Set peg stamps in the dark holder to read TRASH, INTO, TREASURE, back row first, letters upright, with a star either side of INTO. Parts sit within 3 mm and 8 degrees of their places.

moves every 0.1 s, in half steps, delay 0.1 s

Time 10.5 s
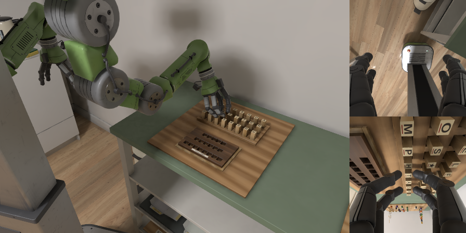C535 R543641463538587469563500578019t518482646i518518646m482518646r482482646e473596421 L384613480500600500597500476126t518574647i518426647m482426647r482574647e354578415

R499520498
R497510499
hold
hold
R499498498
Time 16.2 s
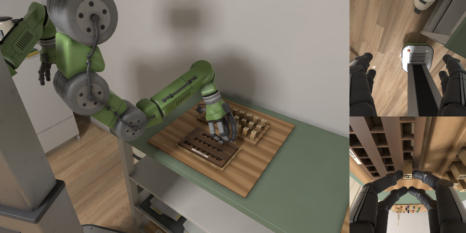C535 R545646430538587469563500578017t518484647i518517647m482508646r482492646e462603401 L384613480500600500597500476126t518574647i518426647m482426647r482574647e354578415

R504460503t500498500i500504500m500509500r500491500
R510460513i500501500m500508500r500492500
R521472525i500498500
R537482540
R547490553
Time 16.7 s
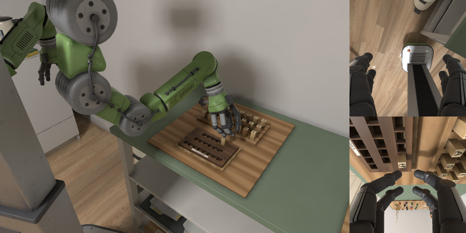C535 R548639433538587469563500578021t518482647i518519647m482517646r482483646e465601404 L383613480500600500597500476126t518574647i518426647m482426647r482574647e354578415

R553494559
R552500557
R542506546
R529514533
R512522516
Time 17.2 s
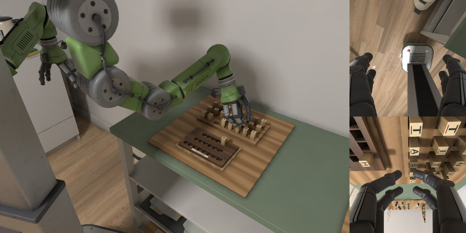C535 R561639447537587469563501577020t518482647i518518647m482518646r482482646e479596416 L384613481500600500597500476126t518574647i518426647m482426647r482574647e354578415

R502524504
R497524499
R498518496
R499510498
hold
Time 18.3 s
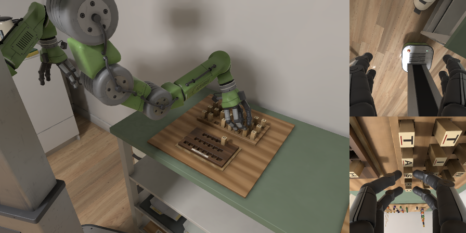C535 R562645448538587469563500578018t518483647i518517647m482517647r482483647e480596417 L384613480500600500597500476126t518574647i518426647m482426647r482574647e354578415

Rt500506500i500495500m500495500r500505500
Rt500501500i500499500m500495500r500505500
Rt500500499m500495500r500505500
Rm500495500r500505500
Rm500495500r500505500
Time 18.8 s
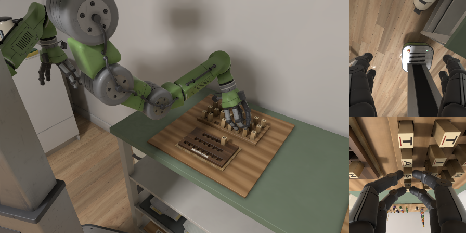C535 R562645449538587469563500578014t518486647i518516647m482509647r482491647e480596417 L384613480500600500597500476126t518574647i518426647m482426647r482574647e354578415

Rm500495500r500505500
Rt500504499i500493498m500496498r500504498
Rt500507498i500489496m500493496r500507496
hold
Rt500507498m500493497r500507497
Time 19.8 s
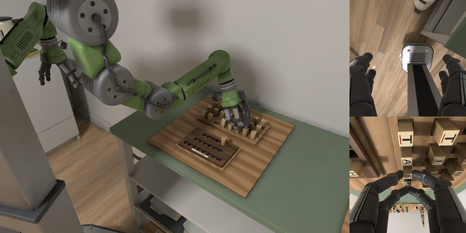C535 R562644449538587469563500578011t518487647i518514647m482506646r482494646e480596417 L384613480500600500597500476126t518574647i518426647m482426647r482574647e354578415

R496434497
R484440490
R465460481
R446478470
R433488461
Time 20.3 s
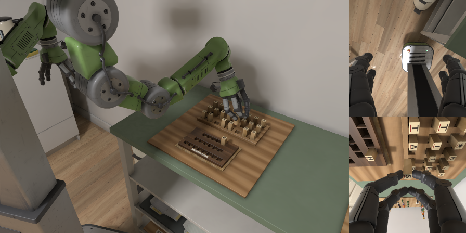C535 R557632446538588470563500578011t518487647i518514647m482506646r482494646e478595416 L384613480500600500597500476126t518574647i518426647m482426647r482574647e354578415

R427494453
R429500449
R445506453
R462516463
R483530477
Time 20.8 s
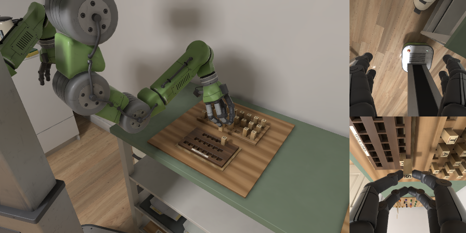C535 R541631435538587470563499578011t518487647i518514647m482506646r482494646e465599405 L383613480500600500597500476126t518574647i518426647m482426647r482574647e354577415

R495542489
R500540496
R501532497
R501516497
R499504498
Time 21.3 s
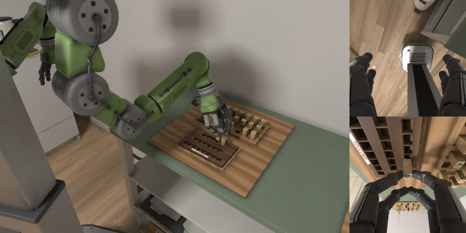C535 R541641433538587469563500578011t518487647i518514647m482506646r482494646e461602402 L384613481500600500597500476126t518574647i518426647m482426647r482574647e354578415

hold
hold
R499502498
R499506498
R499512498
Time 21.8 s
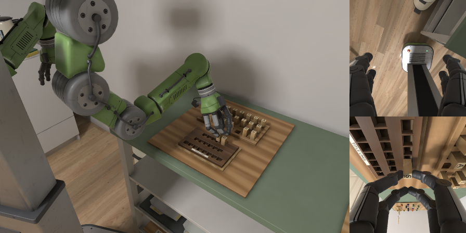C535 R541641433538587469563500578011t518487647i518514647m482506646r482494646e461602402 L384613480500600500597500476126t518574647i518426647m482426647r482574647e354578415

R499514498
R499518498
R499518498
hold
hold
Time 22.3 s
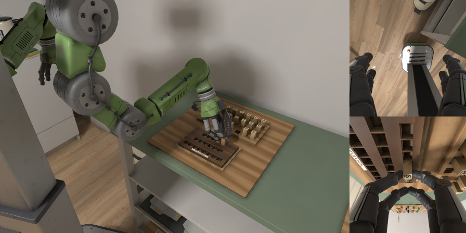C535 R541645433537588469563500578011t518487647i518514647m482506646r482494646e461603401 L384613481500600500597500476126t518574647i518426647m482426647r482574647e354578415

hold
R496500497t500504499i500495499m500497499r500503499
Rt500501500i500499500m500499500r500501500
Rt500499500i500501500m500501500r500499500
Rt500498500i500501500m500502500r500498500
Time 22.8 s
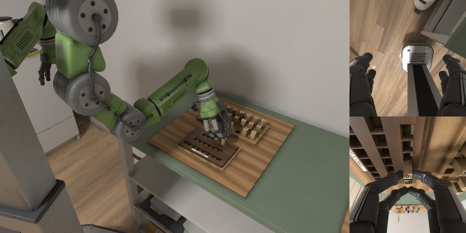C535 R541646433538587469563500578013t518486647i518515647m482507646r482493646e461603401 L384613480500600500597500476126t518574647i518426647m482426647r482574647e354578415

Rt500497499i500502499m500502499r500498499
R499494498t500497500i500503500m500503500r500497500
R499478498t500496499i500505499m500509500r500491500
R503462501t500498500i500502500
R510460513i500499500
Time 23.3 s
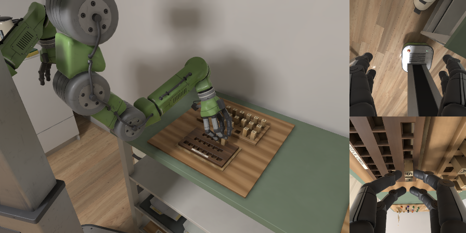C535 R541643433538587469563500578022t518482647i518519647m482513646r482487646e461603401 L384613481500600500597500476126t518574647i518426647m482426647r482574647e354578415

R519470526m500504500r500496500
R530482545t500501500
R540490556
R546494564
R546498564
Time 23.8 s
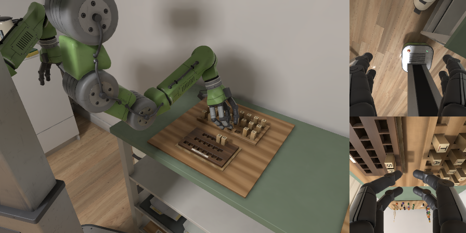C535 R548638443537587469563500577020t518482647i518518647m482518646r482482646e469600409 L384613480500600500597500476126t518574647i518426647m482426647r482574647e354578415

R536508552
R524516537
R510522517
R503524505
R498524496
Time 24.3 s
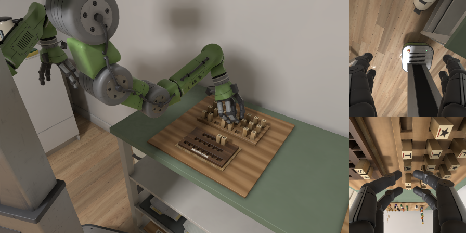C535 R555642454537587469563501577020t518482647i518518647m482518646r482482646e478596419 L384613481500600500597500476126t518574647i518426647m482426647r482574647e354578415

R499518498
R497510499
hold
R497500499
hold
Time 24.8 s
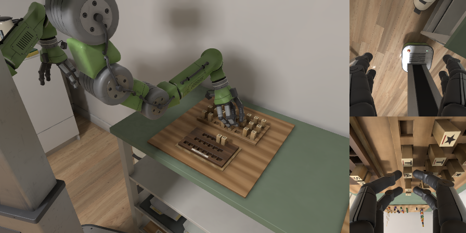C535 R555645454538587469563500578020t518482647i518518647m482518646r482482646e477597419 L384613480500600500597500476126t518574647i518426647m482426647r482574647e354578415

Rt500503500i500496500m500498501r500502501
Rt500505500i500494500m500496501r500504501
R499500498t500505500i500494500m500496500r500504500
Ri500497500m500494500r500506500
Rt500500499i500499499m500494500r500506500
R497500499m500495500r500505500
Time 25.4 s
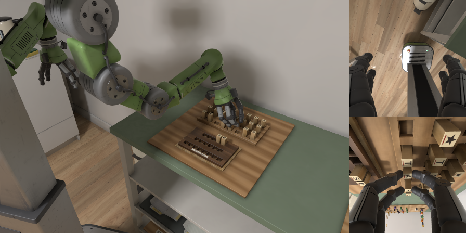C535 R555645454538587469563500578013t518486647i518515648m482513647r482487647e477597419 L384613480500600500597500476126t518574647i518426647m482426647r482574647e354578415

Rm500494500r500506500
Rm500494500r500506500
Ri500497499m500498499r500502499
Rt500504499i500492498m500495497r500505497
Rt500506498i500490497m500493496r500507496
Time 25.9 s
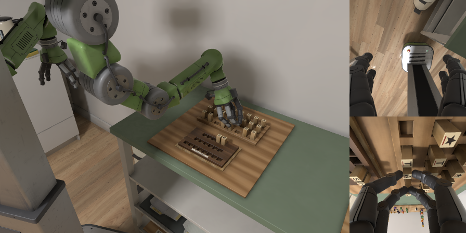C535 R555646454538587469563500578014t518485646i518515647m482507647r482493647e477597419 L384613480500600500597500476126t518574647i518426647m482426647r482574647e354578415

Rt500507498
hold
hold
R499496498
R499486498
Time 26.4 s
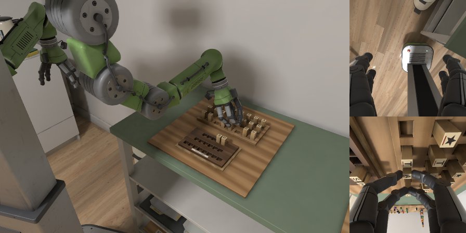C535 R555646454538587469563500578012t518486646i518513647m482506646r482494646e477597419 L384613480500600500597500476126t518574647i518426647m482426647r482574647e354578415

R499470498
R497448499
R496436497
R484442490
R470460479
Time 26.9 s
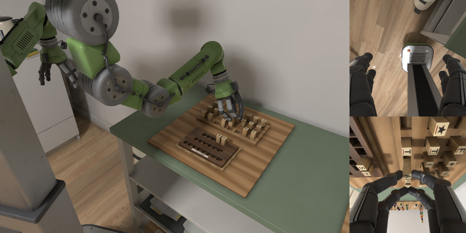C535 R555637454538588470563500578012t518486647i518513647m482506646r482494646e478595419 L384613480500600500597500476126t518574647i518426647m482426647r482574647e354578415

R452476463
R442488452
R436496444
R438500443
R450508451
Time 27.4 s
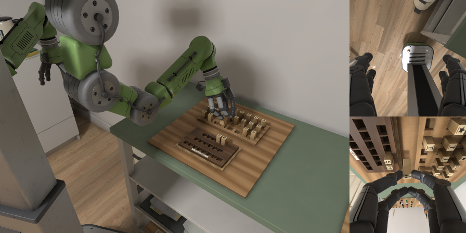C535 R544631445538588470563499578012t518486647i518513647m482506646r482494646e468598410 L384613480500600500597500476126t518574647i518426647m482426647r482574647e354577415

R465516464
R483530479
R495540489
R502540495
R503532496
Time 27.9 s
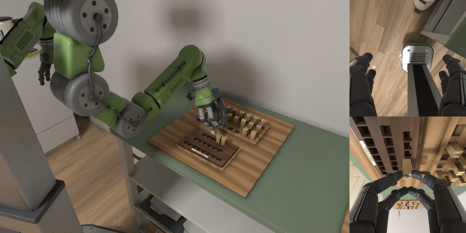C535 R536636437538587470563500578012t518486647i518513647m482506646r482494646e461602403 L383613480500600500597500476126t518574647i518426647m482426647r482574647e354578415

R501518497
Re495488494
hold
hold
hold
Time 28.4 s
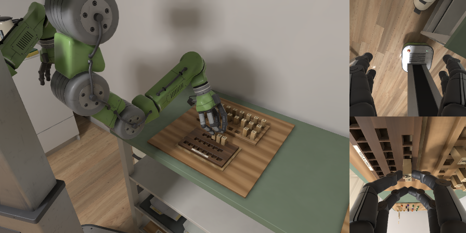C535 R537641437538587469563500578012t518486647i518513647m482506646r482494646e460602402 L384613480500600500597500476126t518574647i518426647m482426647r482574647e354578415

R498500501
R499504503
R498510501
R499514498
R499518498
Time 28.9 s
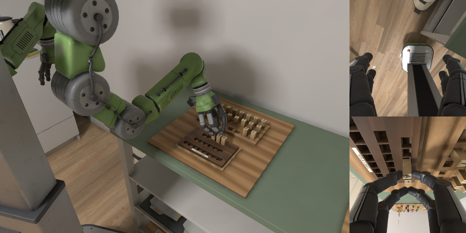C535 R537643437538587469563500578012t518486647i518513647m482506646r482494646e460602402 L384613481500600500597500476126t518574647i518426647m482426647r482574647e354578415

R499518498
R499512498
hold
hold
hold
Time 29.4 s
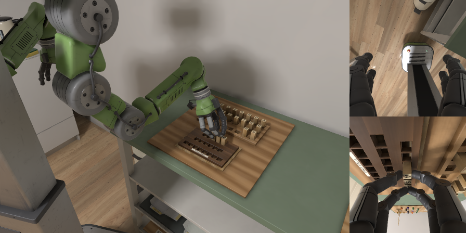C535 R537646437538587469563500578012t518486647i518513647m482506646r482494646e460603402 L384613480500600500597500476126t518574647i518426647m482426647r482574647e354578415

R498498496t500503499i500496499m500497499r500503499
Rt500501500i500499500m500499500r500501500
Rt500499500i500501500m500501500r500499500
Rt500498500i500501500m500502500r500498500
Rt500497500i500502500m500502500r500498500
R499496498t500497500i500503500m500503500r500497500
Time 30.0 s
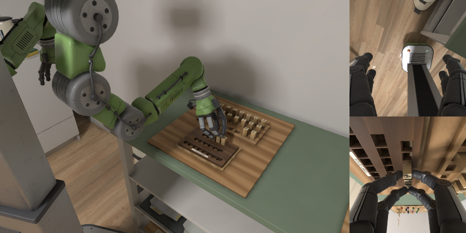C535 R537645437538587469563500578015t518484647i518515647m482508646r482492646e460603402 L384613481500600500597500476126t518574647i518426647m482426647r482574647e354578415

R499480498t500497500i500503499m500509500r500491500
R502462499t500499500
R520460504t500501499m500507500r500493500
R542470509t500501500
R567484515
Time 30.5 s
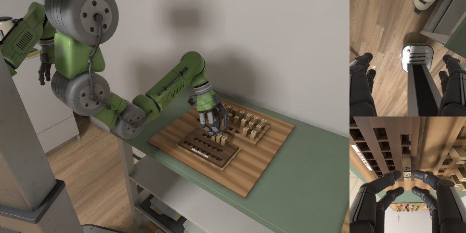C535 R539639437538587470563500578020t518482646i518518646m482517646r482483646e464601405 L383613480500600500597500476126t518574647i518426647m482426647r482574647e354578415

R588490518
R601494521
R598498520
R578506516
R556514511
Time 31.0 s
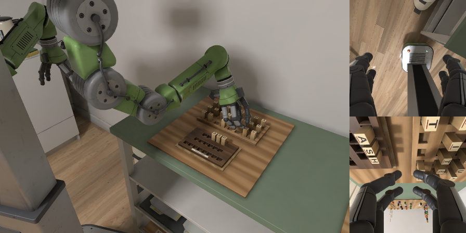C535 R560638442537588469563501577020t518482647i518518646m482518646r482482646e478597414 L384613481500600500597500476126t518574647i518426647m482426647r482574647e354578415

R529522506
R509524500
R497524499
R495520498
R497512499
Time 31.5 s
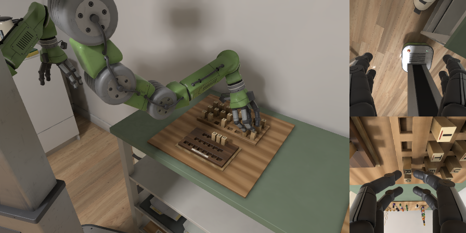C535 R568644444537587469563500578020t518482647i518518646m482518646r482482646e483596417 L384613480500600500597500476126t518574647i518426647m482426647r482574647e354578415

hold
hold
hold
R497498499t500506500i500495500m500496500r500504500
hold
Rt500506500m500496500r500504500
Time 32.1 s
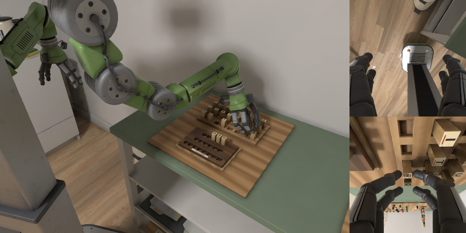C535 R568645444538588469563500578018t518483647i518518646m482517646r482483646e483596416 L384613480500600500597500476126t518574647i518426647m482426647r482574647e354578415

Rt500501500i500500499m500496501r500504501
Ri500500499m500496500r500504500
Rm500495500r500505500
Rm500494500r500506500
Ri500501500r500505500
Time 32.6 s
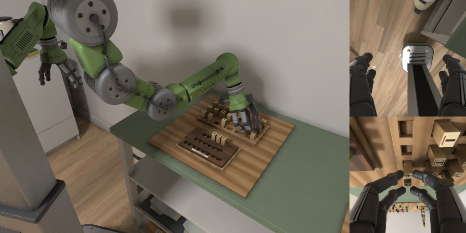C535 R568645444538588469563500578014t518486647i518517646m482511647r482489647e483596416 L384613480500600500597500476126t518574647i518426647m482426647r482574647e354578415

Rm500495500r500505500
Rt500505498i500496499m500496498r500504498
Rt500508497i500490497m500492496r500508496
Rt500508497
hold
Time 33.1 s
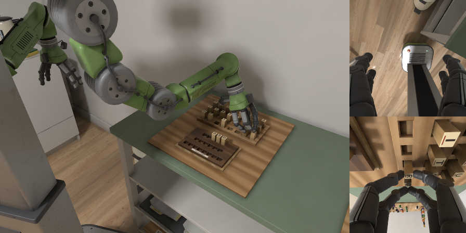C535 R568645444538587469563500578012t518488646i518516646m482506646r482494646e483596416 L384613480500600500597500476126t518574647i518426647m482426647r482574647e354578415

R497496499t500506498
R497486499
R497472499
R497450499
R495436498
R480440501
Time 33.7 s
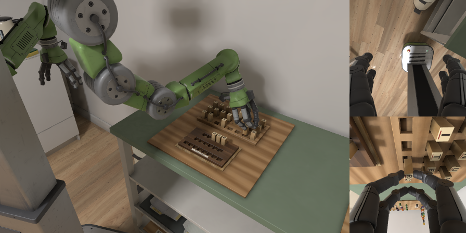C535 R568640444538588470563500578012t518488647i518516646m482506646r482494646e483595417 L384613480500600500597500476126t518574647i518426647m482426647r482574647e354578415

R461460503
R436478506500500500500
R418488506
R409494504
R408498497
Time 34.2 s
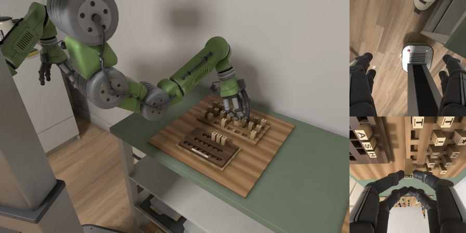C535 R554631445538588470563499578012t518488647i518516646m482506646r482494646e473597413 L384613480500600500597500476126t518574647i518426647m482426647r482574647e354577415

R409500490
R414502481
R431508475
R452516474
R478530482
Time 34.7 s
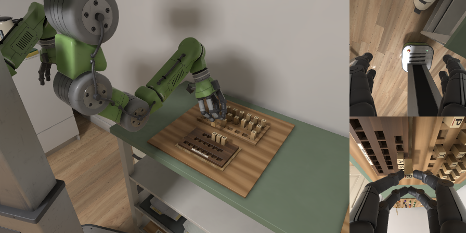C535 R534632442538587470563499578012t518488647i518516646m482506646r482494646e461600404 L383613480500600500597500476126t518574647i518426647m482426647r482574647e354577415

R494540492
R503540496
R503532496
R501516497
hold
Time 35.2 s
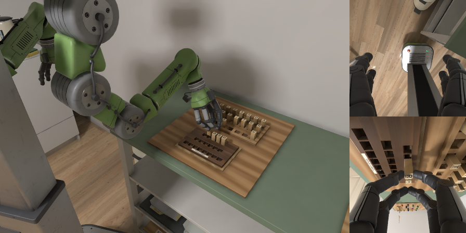C535 R533640440538587470563500578012t518488647i518516646m482506646r482494646e460602402 L384613481500600500597500476126t518574647i518426647m482426647r482574647e354578415

R496498497
hold
hold
hold
R499504498
